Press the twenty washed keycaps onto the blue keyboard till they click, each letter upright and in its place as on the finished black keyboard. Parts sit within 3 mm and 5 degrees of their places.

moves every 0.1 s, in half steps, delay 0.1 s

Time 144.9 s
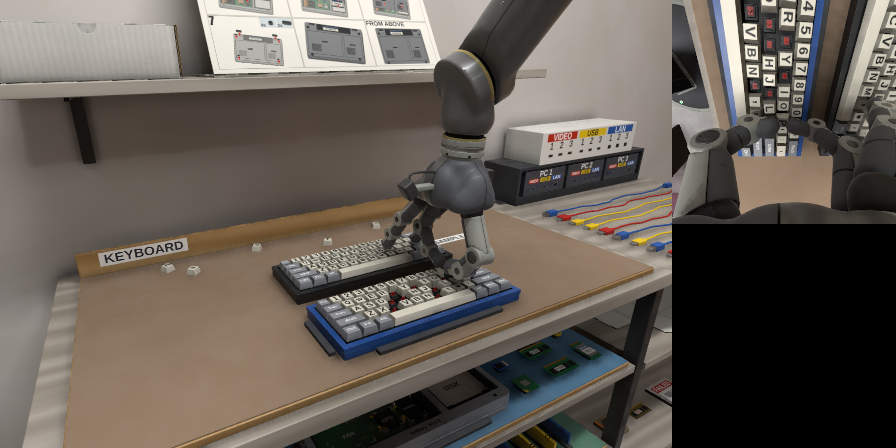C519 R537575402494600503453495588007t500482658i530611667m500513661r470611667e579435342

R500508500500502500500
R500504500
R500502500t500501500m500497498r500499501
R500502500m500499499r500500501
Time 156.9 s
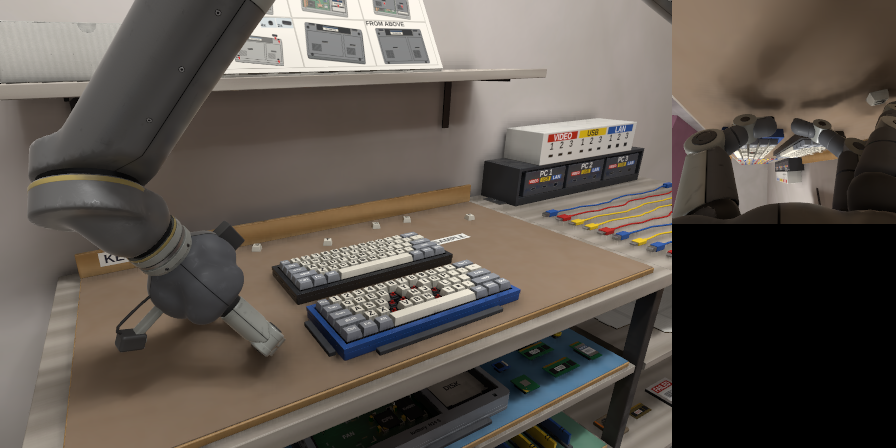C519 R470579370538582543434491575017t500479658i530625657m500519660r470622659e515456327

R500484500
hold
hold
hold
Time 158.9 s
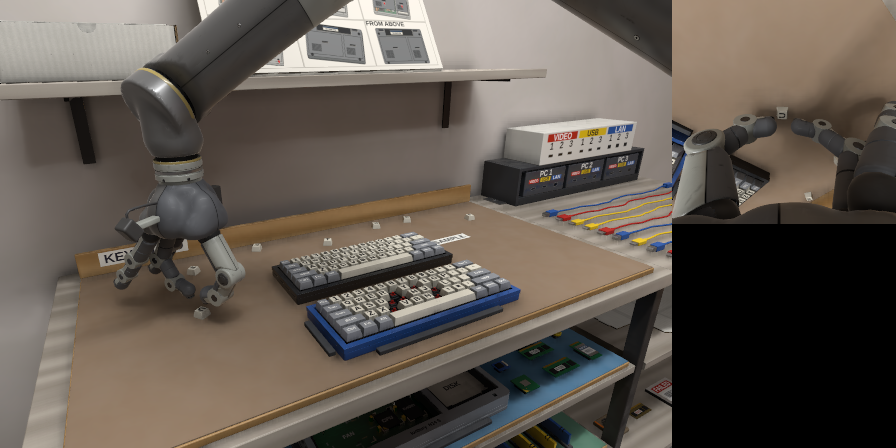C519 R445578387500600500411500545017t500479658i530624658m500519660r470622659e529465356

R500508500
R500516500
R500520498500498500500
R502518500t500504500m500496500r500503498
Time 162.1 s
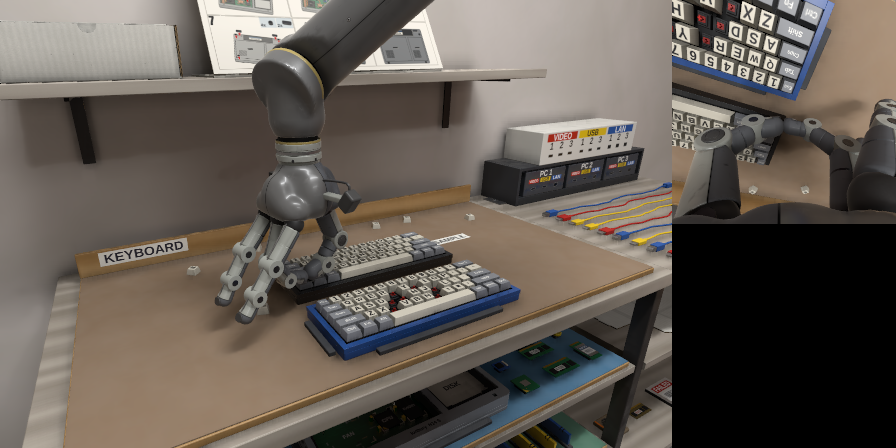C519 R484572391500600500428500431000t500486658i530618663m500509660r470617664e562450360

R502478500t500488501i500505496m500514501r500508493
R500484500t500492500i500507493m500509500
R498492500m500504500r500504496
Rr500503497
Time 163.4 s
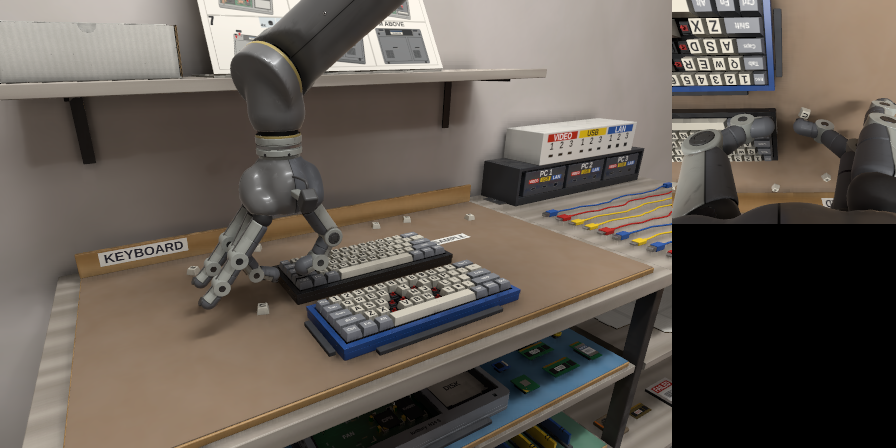C519 R476572390500600500406500465023t500476658i530616664m500522660r470617663e555451358

R465522495502558500500i500505496e466516501
R473516496502542502500i500505496e478514501
R482514499500524502500r500506495e484510500
R490508500500512502500
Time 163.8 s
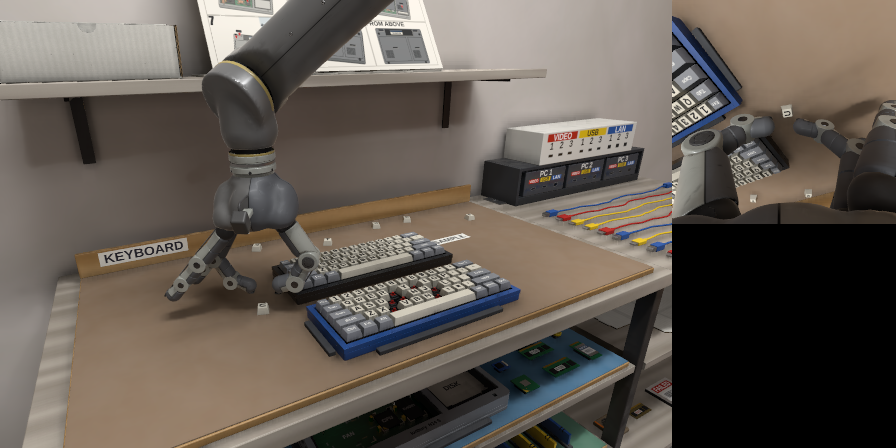C519 R468577389500600500401500512023t500476658i530624658m500522660r470616665e545456358

hold
R502500500500500500500i500502498r500505496
Rr500505496
Rr500505496
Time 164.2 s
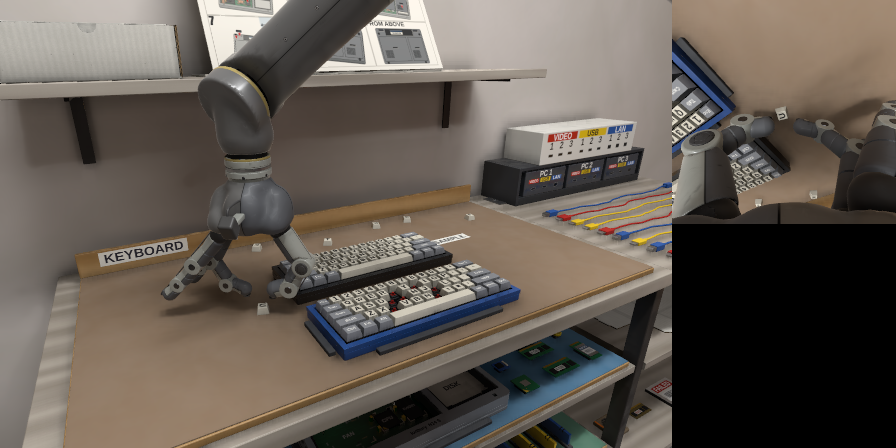C519 R467578389500600500401500515023t500476658i530623659m500522660r470620661e545456358

R500506500r500504496
R500514500500498500500
R500520500r500503497
R502520500t500501500i500502498m500498500r500503497
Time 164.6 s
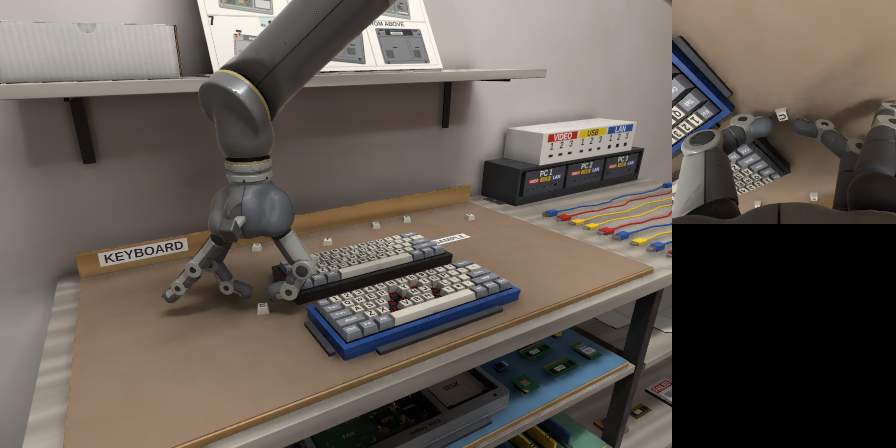C519 R467580389500600500401500514023t500476658i530623659m500522660r470621660e544457359

R502514500t500505500m500495500
R500506500
R500502500m500495500
Rt500503500m500495500
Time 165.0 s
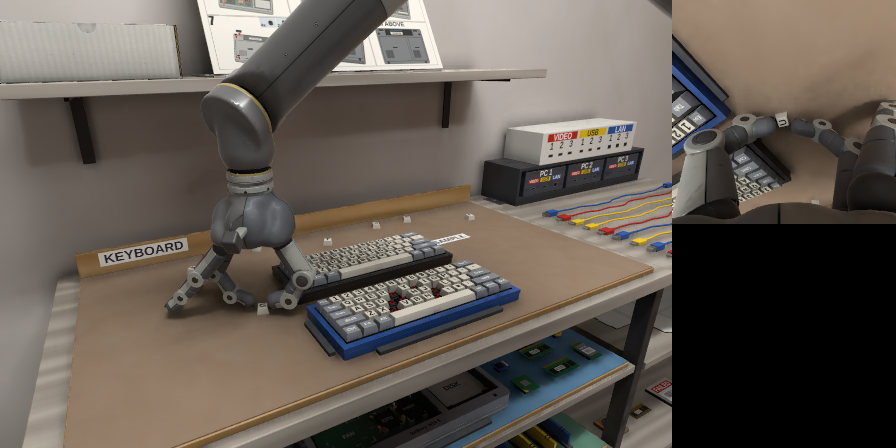C519 R467582389500600500401500514015t500480658i530622660m500518660r470621660e544458360

Rt500503500m500495500
Rt500503500m500497500
Rt500504500
Rt500501499i500502498m500497499r500503498
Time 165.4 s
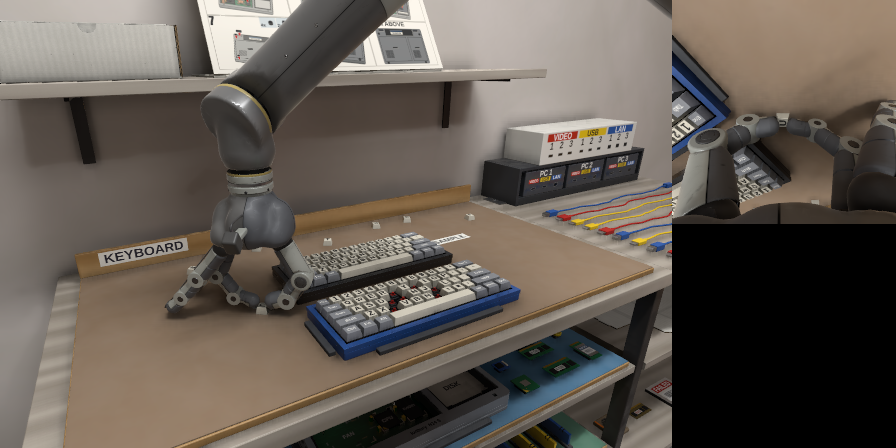C519 R467582389500600500401500514008t500482658i530622660m500513660r470621660e544458360

Ri500499501m500497498r500499500
Rt500501499i500497502m500495498r500498502
Ri500497502m500496498r500494505
Ri500498502r500492506
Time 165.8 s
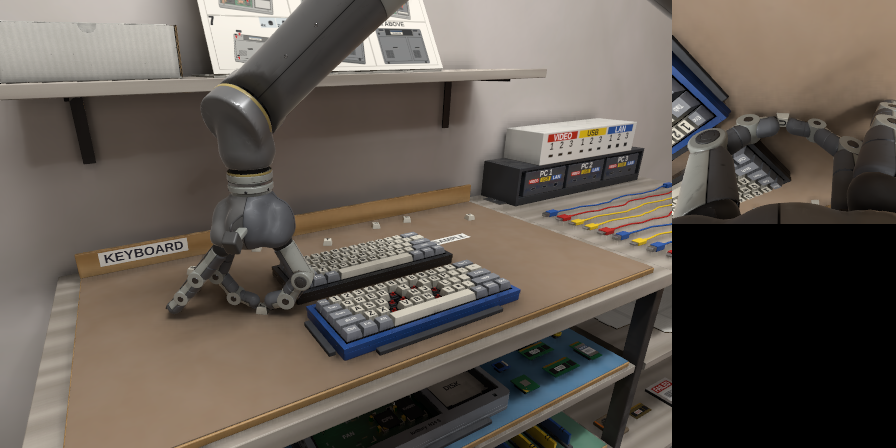C519 R467582389500600500401500514008t500482658i530619662m500513660r470620661e544458360

R504490499500498500500i500494504r500496503
R510476500500496500500t500502499r500498502
R529466504500478500500i500496503r500497502
R549464504500454500500i500497502r500498501
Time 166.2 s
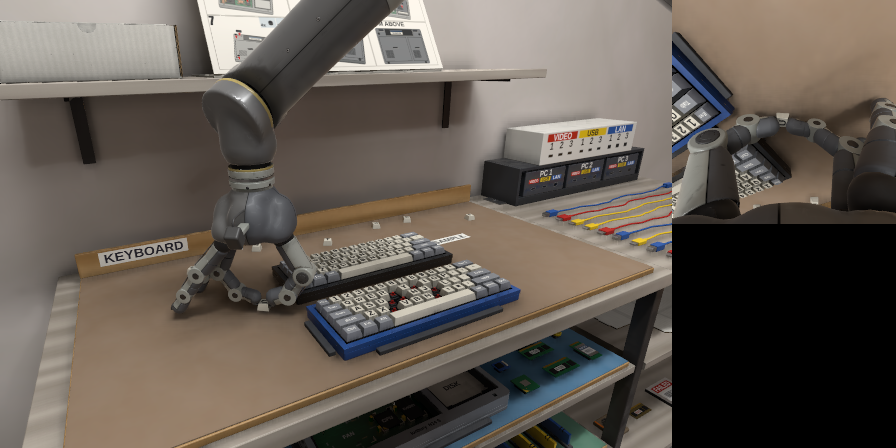C519 R469579389500600500401500510007t500482658i530613666m500513660r470615665e547454359

R560470507500438500500r500500499
R562478507500430500500r500499500
R562486507500428500500e559486505
R562488507500428498500e558490507
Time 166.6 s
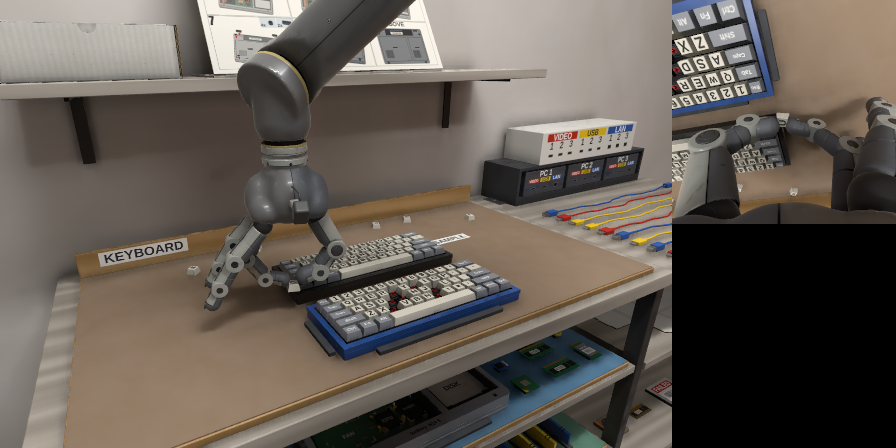C519 R481573390499600500405500469007t500482658i530610668m500513660r470612666e557450358

R560490507498428498500
R557494505498428498500
R559496505500428500500
R560496507500426500500
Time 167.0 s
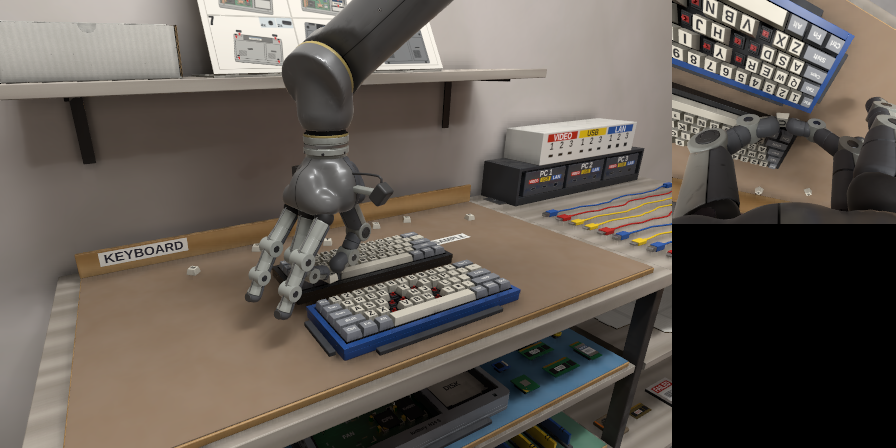C519 R496571392500600500443500418007t500482658i530610668m500513660r470611667e573447358

R560498507500426498500
R560500507500428498500
R559502505500428500500
R562502507500428500500e557502499
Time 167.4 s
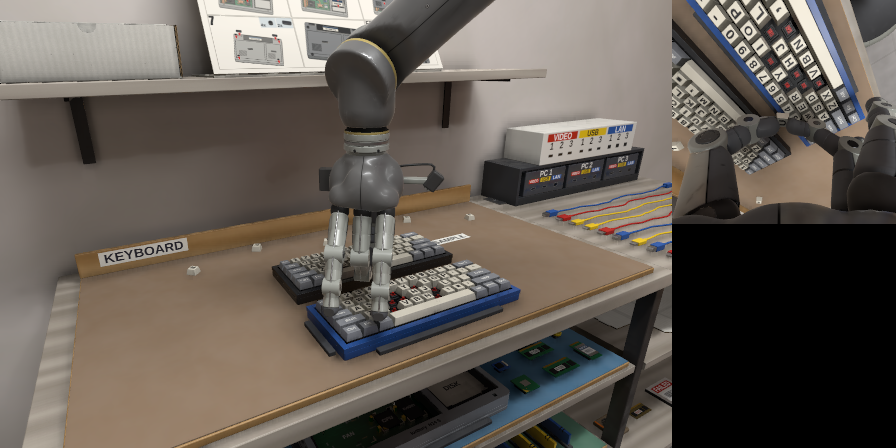C519 R509571393500600500496500400007t500482658i530610668m500513660r470611667e584445357

R557504505500436500500
R551508504500446500500
R539512502500462498500
R527514504500480498500
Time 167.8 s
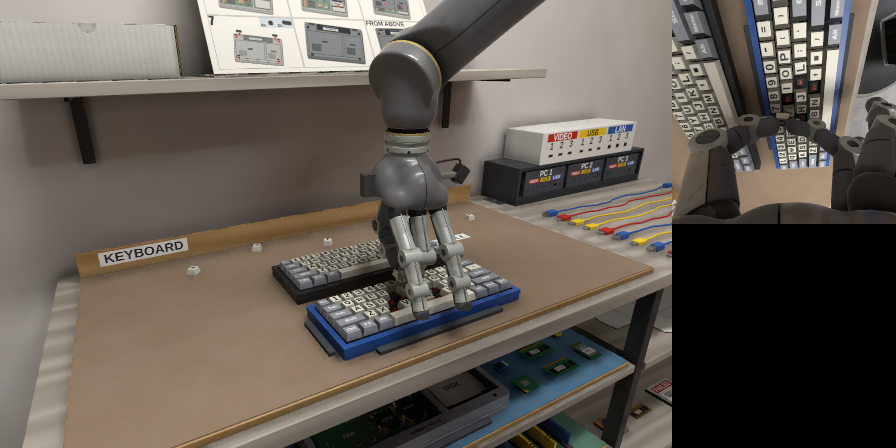C519 R521572394499600500539501408007t500482658i530610668m500513660r470611667e593446357

R514510502
hold
R500500500500500500500
hold
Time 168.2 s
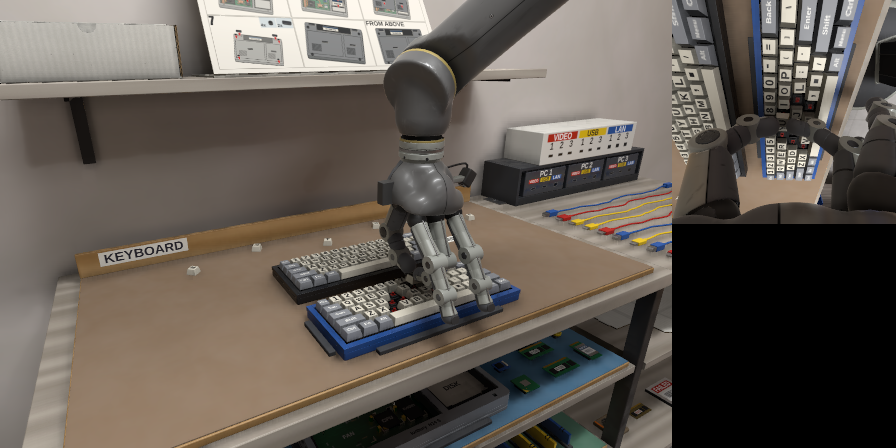C519 R524574395500600500547500412007t500482658i530610668m500513660r470611667e595446357

hold
R500502500
R502508498500498500500
R502512498
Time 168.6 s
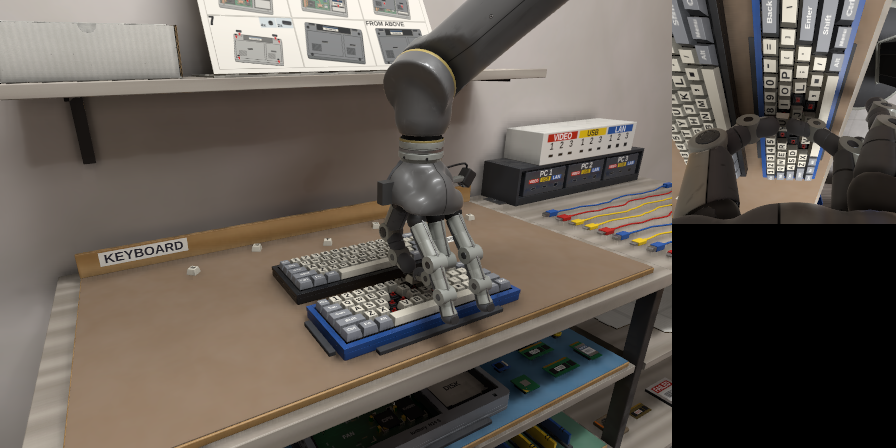C519 R524574395500600500547500412007t500482658i530610668m500513660r470611667e595447358

R502510500
R500506500
R500504500m500497499r500499501
Rt500501499m500499499
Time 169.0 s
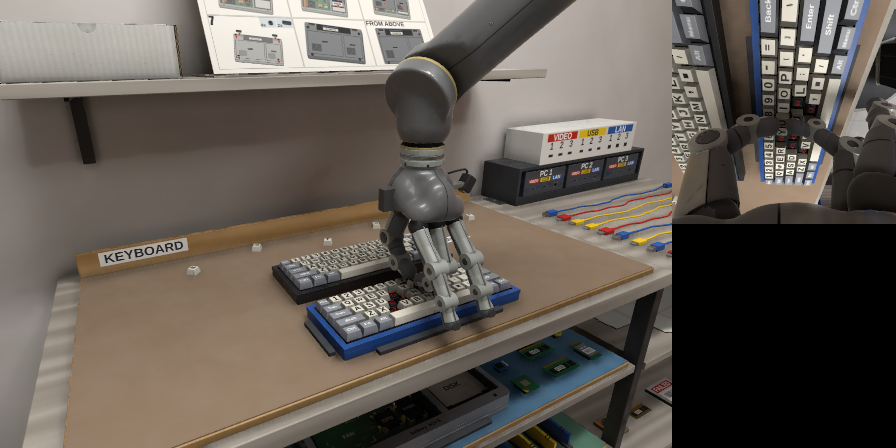C519 R525576395500600500548500412007t500482658i530610668m500513660r470611667e595448359

Rt500499500m500501500r500500499
Rt500498500m500502500r500500499
Rt500497500m500503500r500501499
Rt500499500i500506496m500504500r500506496
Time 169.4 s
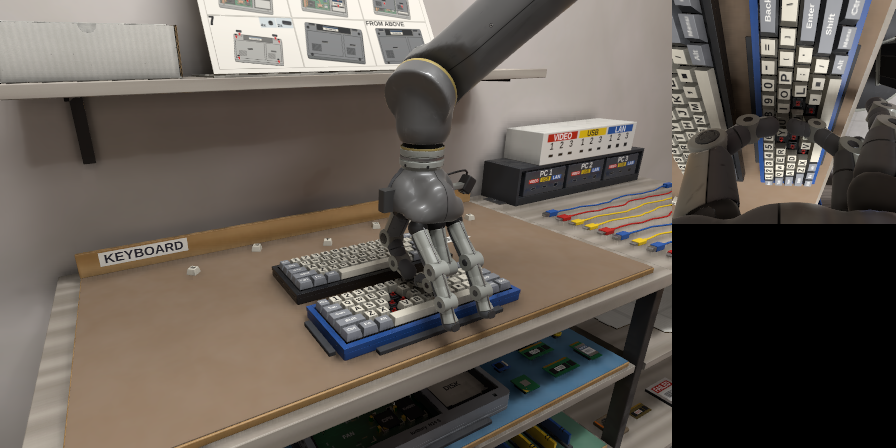C519 R525576395500600500548500412010t500481658i530610668m500514660r470610667e595448359

Ri500510493m500502500r500507495
R500498500t500492500i500511492m500510500r500508495
R500494500t500486500i500508494m500515500r500506496
R500490500i500505496r500506496
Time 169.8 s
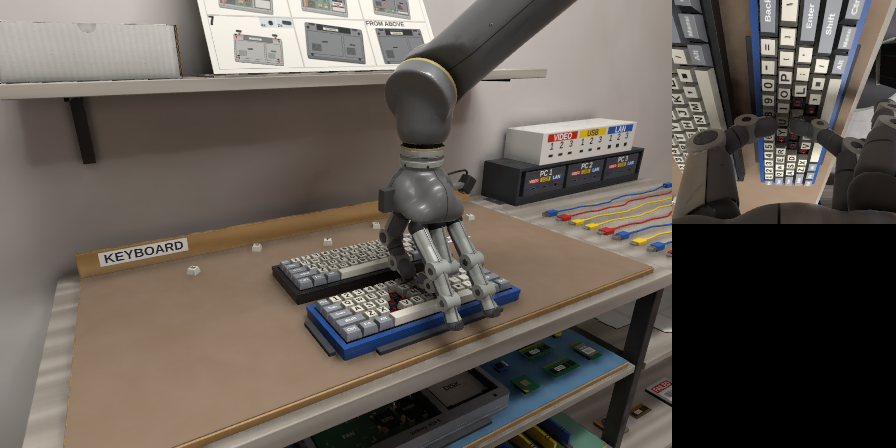C519 R525576395500600500548500412021t500477658i530621660m500521660r470619661e595447358

R500490500r500504496
R500494500
R500498500500502500500i500501499r500501499
Rr500503497
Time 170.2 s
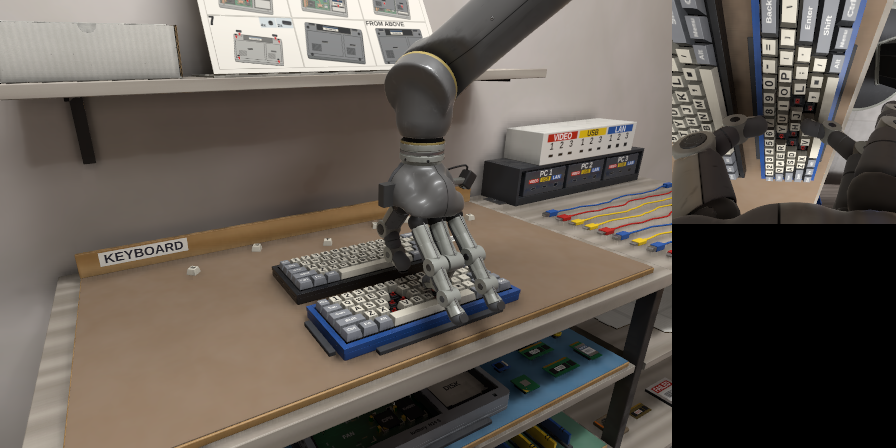C519 R525574395500600500548500412041t500467658i530624658m500531660r470620661e595447357

Rr500503497
Rm500501500r500505496
R504492489495500497500t500495505m500509509
R512482476491500495500t500490513m500514516r500505496
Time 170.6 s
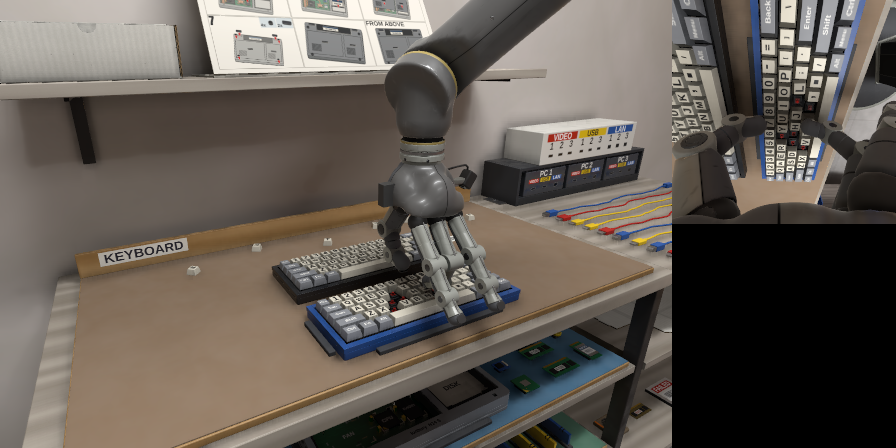C519 R525574394500600499547499412043t500466658i530624657m500532661r470621660e595447357

R517478467489500494500t500488515
R518478463487500494500m500505507
R515484467487500494500
R513492478491500495500t500497502
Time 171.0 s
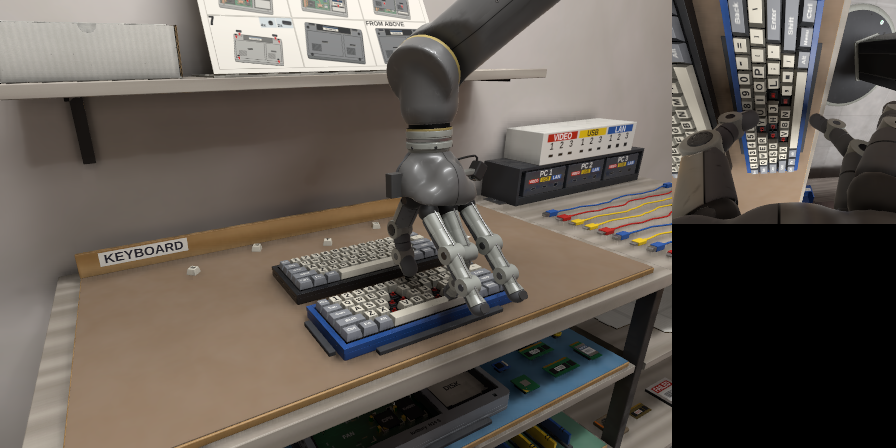C519 R529569386505599490547489412070t500452675i530624657m500546676r470625657e597444354

R506496489495500497500t500501499
Rt500501499
R500504498
R500512500
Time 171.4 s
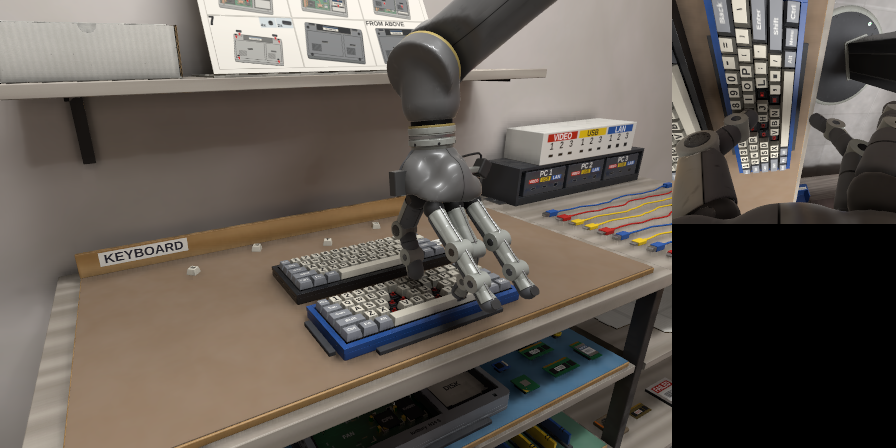C519 R530569384507599488547486413070t500452675i530624657m500546677r470625657e596444354

R500520500
R500528500
R502534498
R503538495
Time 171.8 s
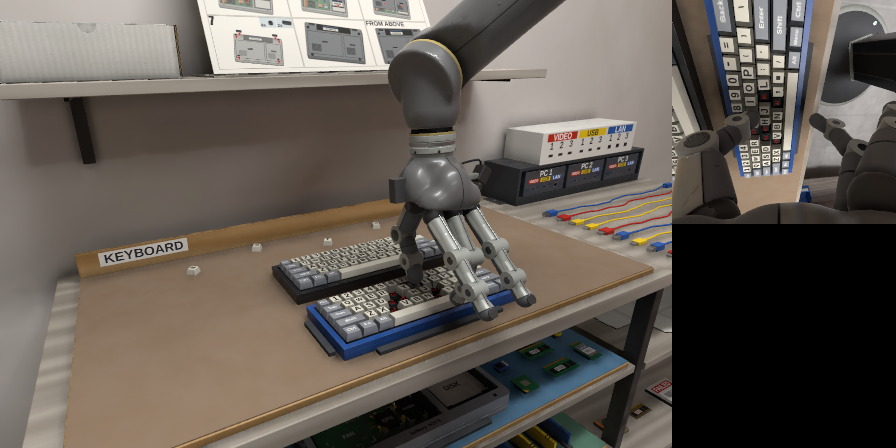C519 R530571385505599491547490412066t500456673i530624657m500546677r470625657e596444355

R503538493t500495502
R505536491t500493503
Rt500492504
Rt500491504
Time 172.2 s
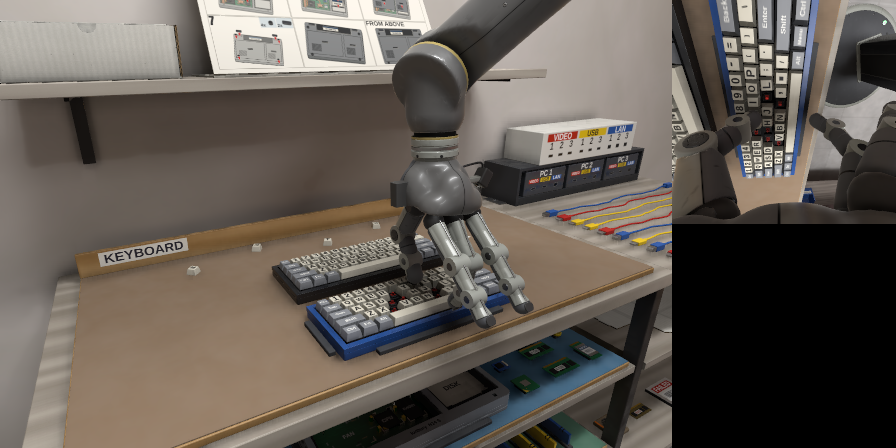C519 R529572386504600494547493412065t500457672i530624657m500546677r470625657e596444354

R505532491t500490505
R505508491t500489505e504524528
R505476493t500492502m500498497e507508509
R500468498t500505492m500490485
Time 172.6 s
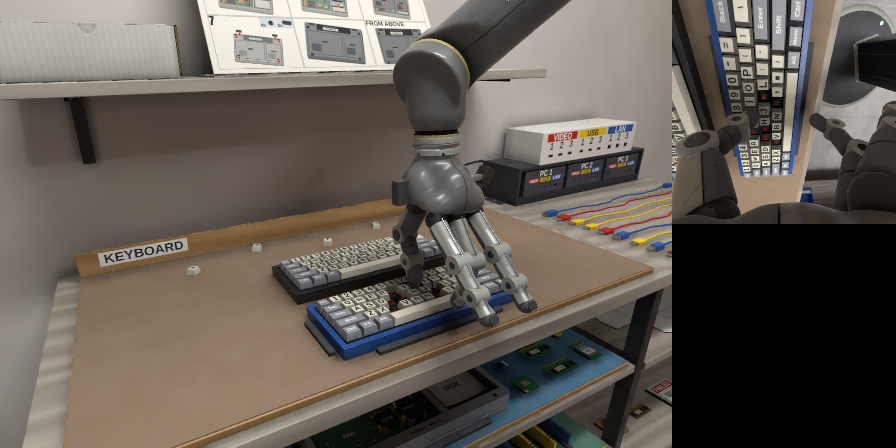C519 R530570385505599491547490412072t500450675i530624657m500545676r470625657e598443353

R498476498t500513483m500488484
R490488502495504497500t500513485m500490489
R477494508499512496500t500510490m500490496
R461498510507530491500m500490499
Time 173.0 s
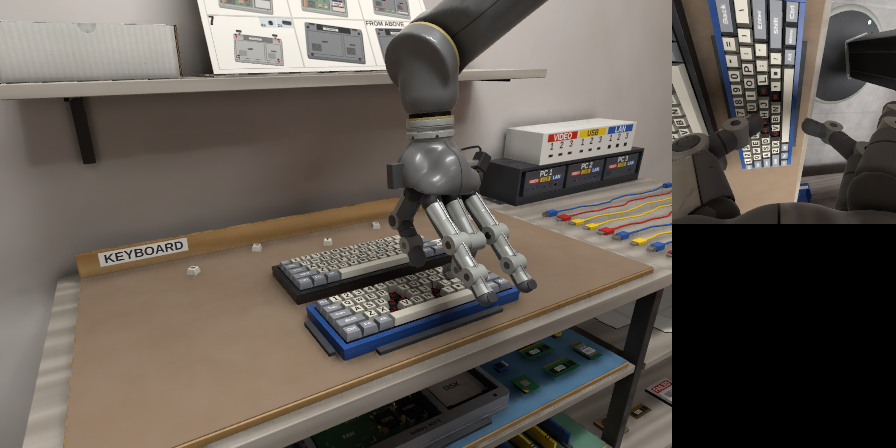C519 R529566385507599488544487411045t500463661i530624657m500532661r470625657e597443353

R447498512514550488500m500489499
R438498516518566485500t500502501m500495500
R436500516522572484500t500505502m500496500
R436502516524574488500t500507501
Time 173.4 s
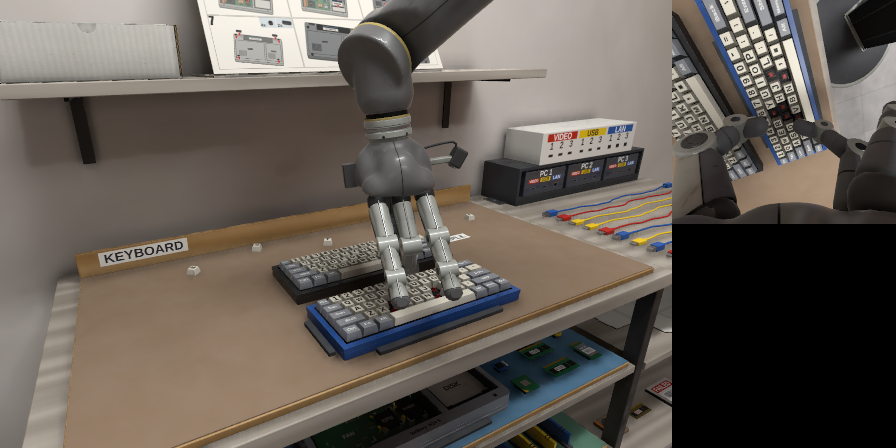C519 R515566388514599496496497400028t500470658i530624657m500521660r470625657e579443355

R436502516527574490500m500498500e428510503
R440502515529574491500t500505500e428514505
R440502515529574493500t500504500e427516501
R438502516532574495500t500501500e427518497
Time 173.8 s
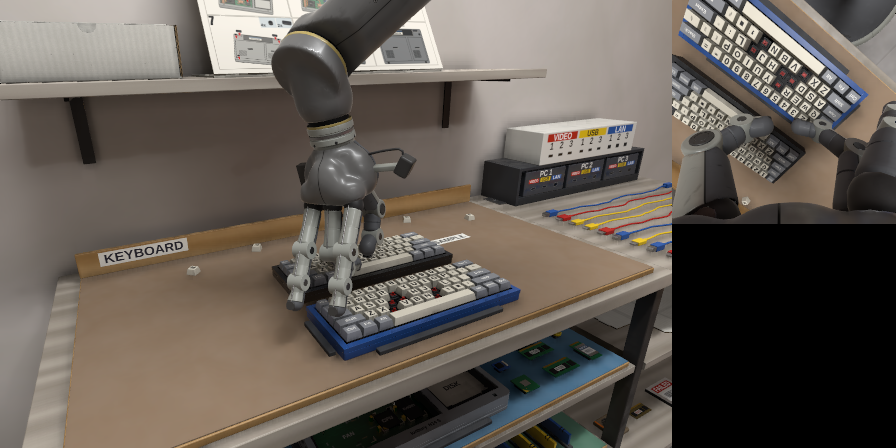C519 R501566392522597506442518421020t500476658i530624657m500519660r470625657e562446356

R438504516532574497500t500501499i500498502m500497499r500497502e425522498
R439506514534572499500i500500499m500499500r500499500e426524495
R440506515536572500500t500502499i500499501m500497499r500498502e428528493
R440506515537570502500t500502500i500501499m500501500r500502498e428530491
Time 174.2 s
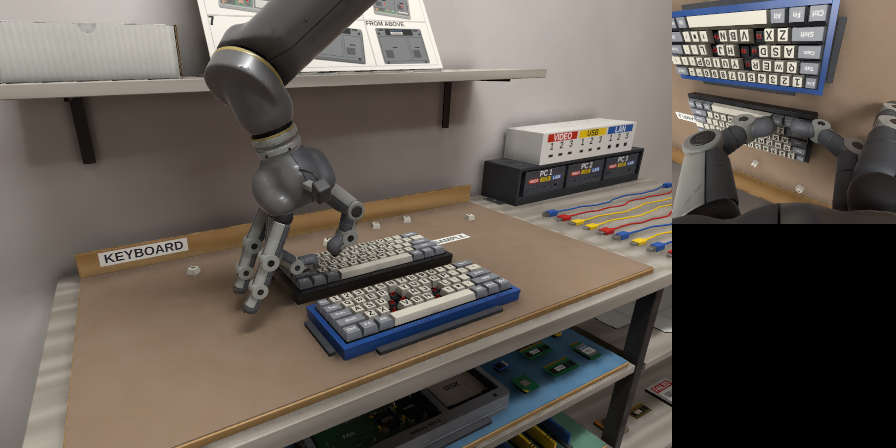C519 R487567396531594516410534472017t500477657i530622660m500518660r470623658e545452355

R440506515539570504500i500504496e427534489
R438508516541568506500i500503497m500502501r500501499
R438508516542566508500
R436510516542566510500i500503497
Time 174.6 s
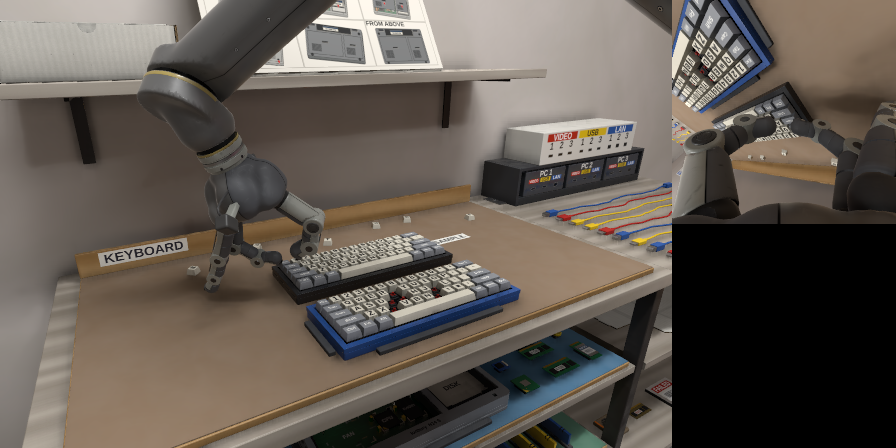C519 R475569399538589525409531525017t500478658i530622659m500519660r470625657e533458353

R436512516544564511500
R440514515542556512500
R445516513536546511500i500504496
R459518510524530508500
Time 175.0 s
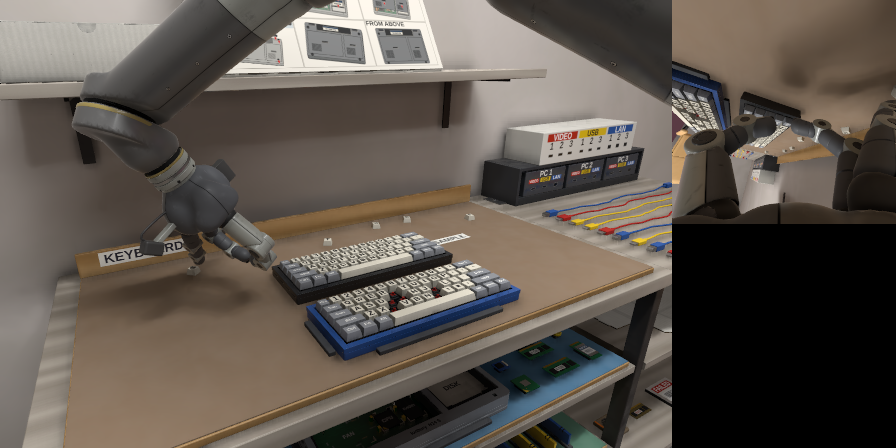C519 R461571403544583533430509571017t500478658i530622659m500519660r470625657e516470348

R473520508511514504500
R487514506505504503500
R496506503502500502500
hold
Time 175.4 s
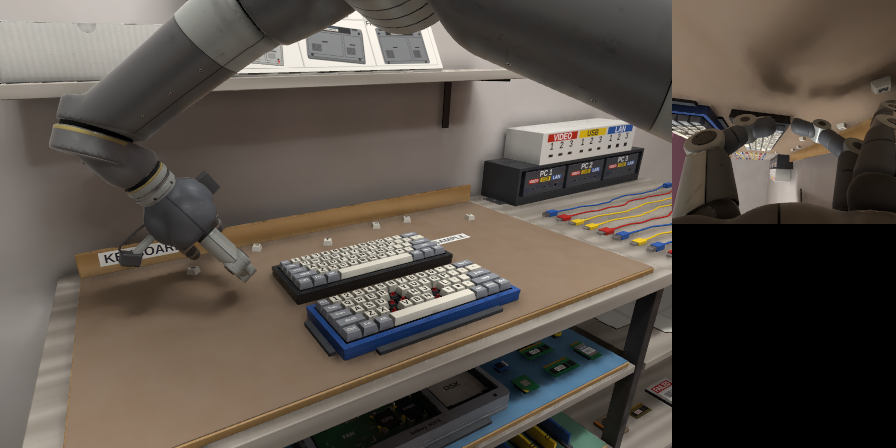C519 R456574404545582535439500579017t500478658i530622659m500519660r470625657e509479346

hold
R500508500
R498516500e499512508
R500520500
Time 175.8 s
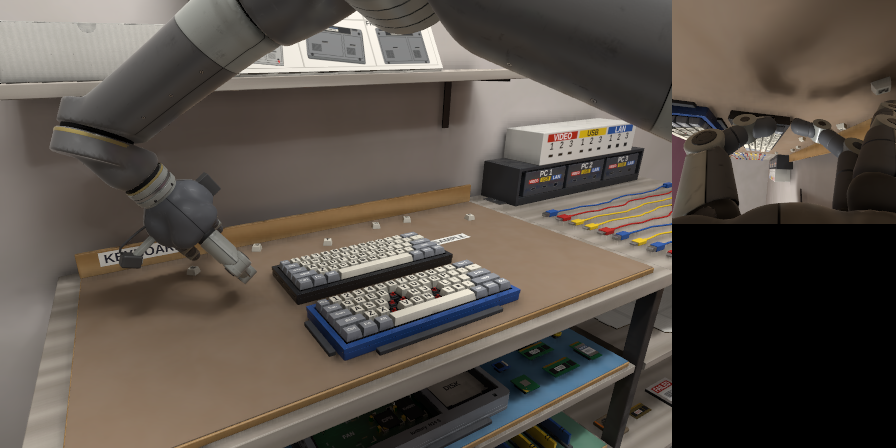C519 R456575404545582535438500579017t500478658i530622659m500519660r470625657e509479346

R504516499
R504510497
R502508498i500502498
R503506491i500502498
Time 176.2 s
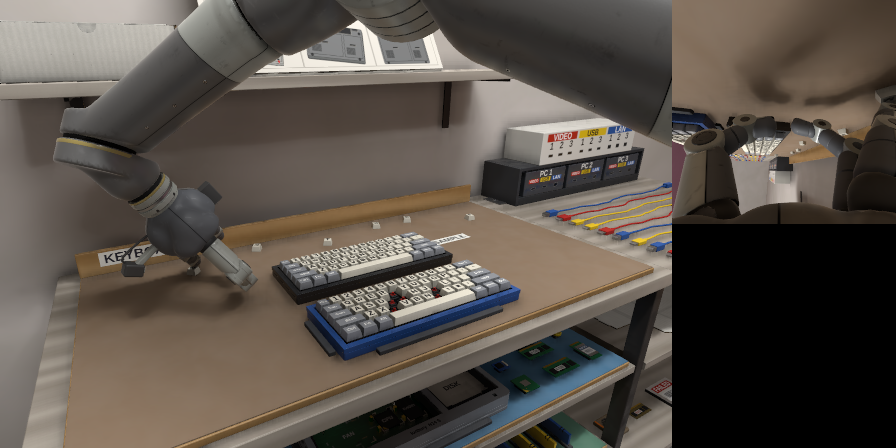C519 R456578404545582536439499579017t500478658i530623658m500519660r470625657e509481347

R505504479i500502498
R508502460i500502498
R512502446i500502498
R514502435i500499500
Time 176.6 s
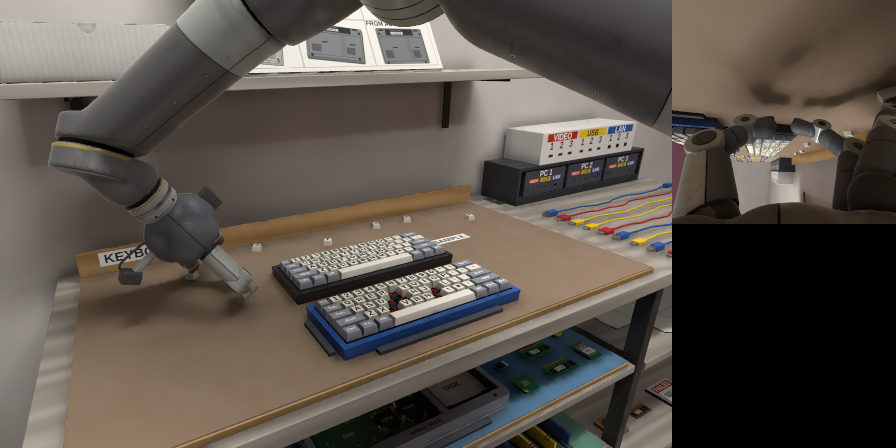C519 R458579398544582536439499579017t500478658i530624657m500519660r470625657e510478346

R514500433i500501498
R514500431i500499500
R513502429i500499500e504478485
R513502429i500499500e504482487
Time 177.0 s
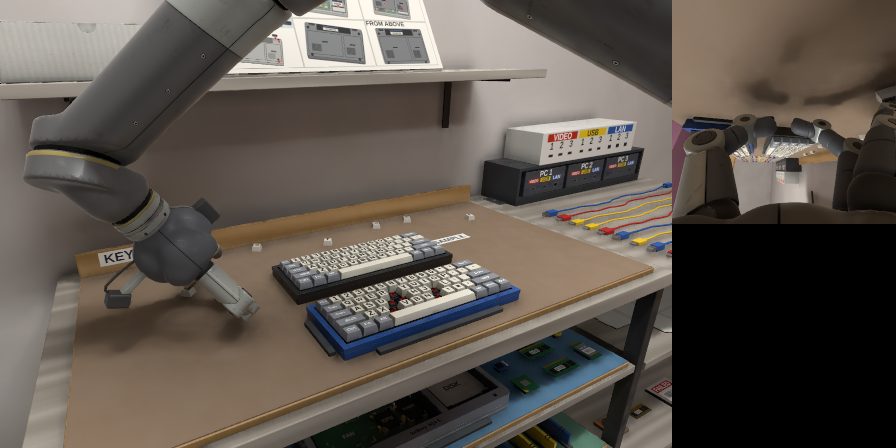C519 R461579383544582536439498579017t500478658i530623658m500519660r470625657e512470342

R516502433i500499499
R513502439
R510502450i500501497
R507502467i500504494
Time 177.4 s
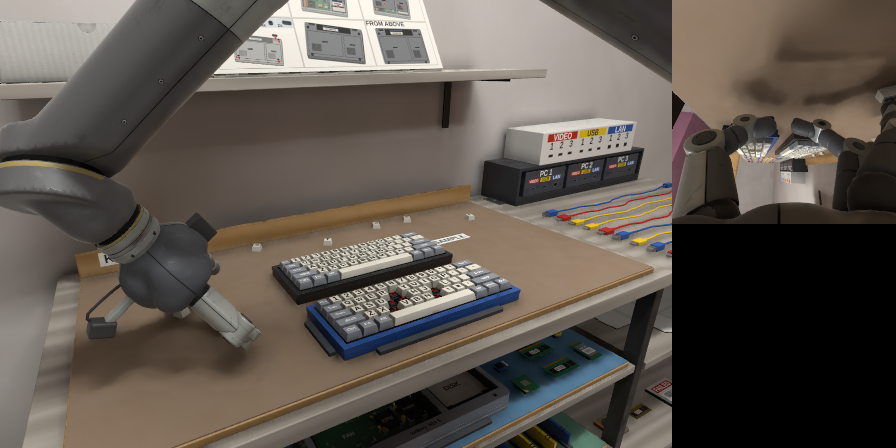C519 R464579369544582536438498579017t500478658i530623657m500519660r470624657e513465338

R503500481i500508492
R499494494
R496486503i500511490
R497480505i500505497
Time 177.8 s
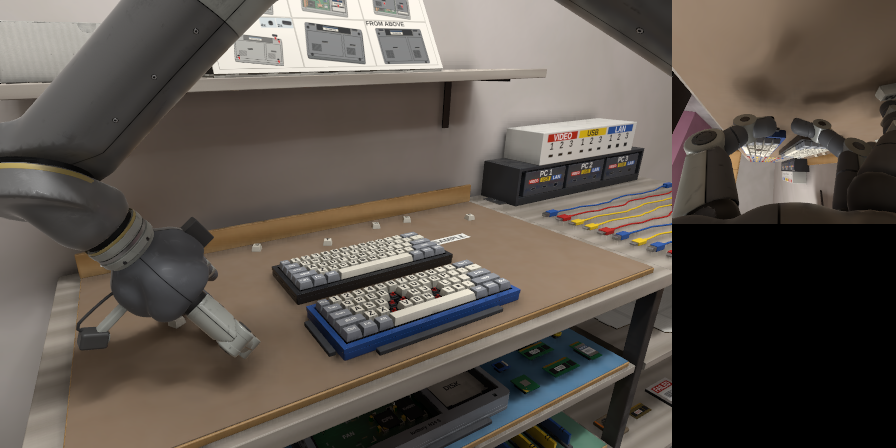C519 R464577366545582536438500579017t500478658i530622658m500519660r470624657e513464336

R498480502i500503499
R500486502
hold
hold
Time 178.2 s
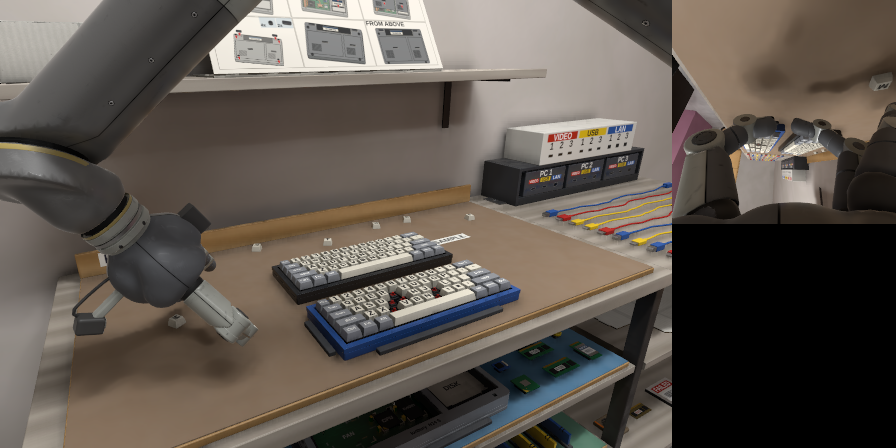C519 R464574366545582535438500579017t500478658i530626656m500519660r470624657e514462335

hold
R491498505501506506500
R479496511502516514500
R471498521502534528500
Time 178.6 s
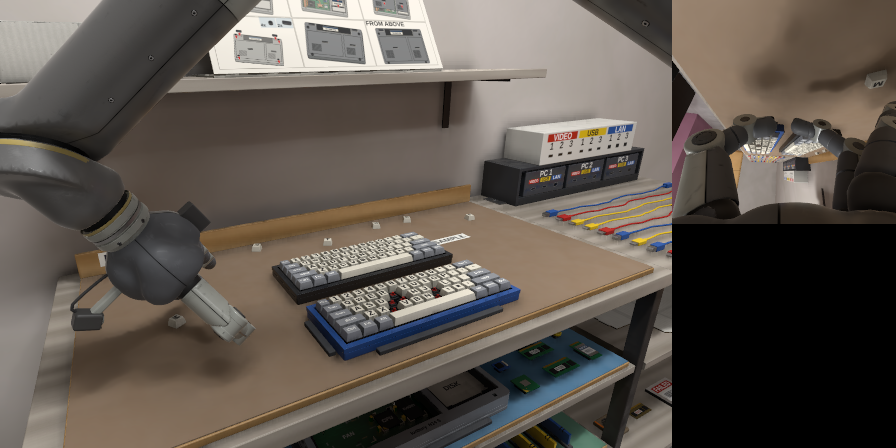C519 R462574367544583534441497581017t500478658i530625657m500519660r470624657e514462336

R462500528502548540500
R455502533501560546500e529502544
R451504534497568547500e532504548
R451506534493572546500e532508548
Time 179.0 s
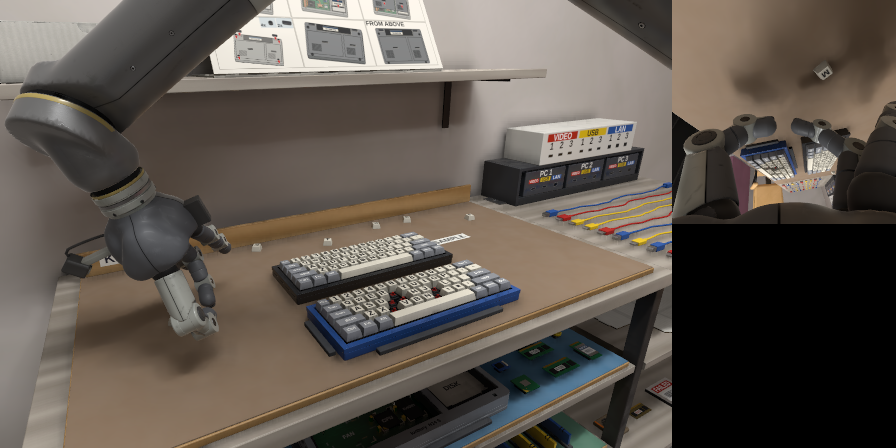C519 R451575374525595518488484598017t500478658i530625657m500519660r470624657e520463345

R453506534490570542500
R458508531487562536500
R464508526488552528500
R471508519491536518500
